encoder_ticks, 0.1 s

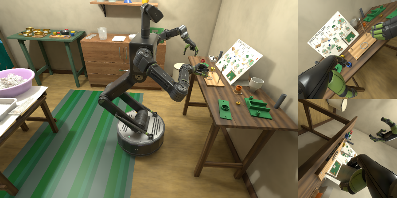R joints 65 33 -83 121 -3 -50 -7, 522 23 899, 97 1 -26, -1 100 0, 41, tips 16 15 125, 21 72 126, 4 70 126, -12 69 121, -28 67 109. L joints 69 72 -44 136 73 -91 52, 397 264 958, 0 1 -100, -100 8 0, 79, tips 15 1 124, 24 -94 125, 7 -94 125, -10 -40 66, -22 -39 59. Torso joints 310. Base. Camera 231 -1176 1476, -11 80 -60, 99 16 3
2788,2425,1098,3427,2019,1481,1968,41,16,15,125,21,72,126,4,70,126,-12,69,121,-28,67,109,2830,2872,1544,3594,2875,1015,2645,79,15,1,124,24,-94,125,7,-94,125,-10,-40,66,-22,-39,59,310,0,0,2048

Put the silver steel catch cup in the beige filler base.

2787,2427,1099,3429,2019,1481,1969,26,17,27,123,20,64,124,4,67,125,-12,68,121,-28,67,109,2831,2870,1544,3595,2874,1012,2646,79,15,0,124,24,-93,125,6,-94,125,-10,-40,65,-21,-40,60,310,16,15,2086
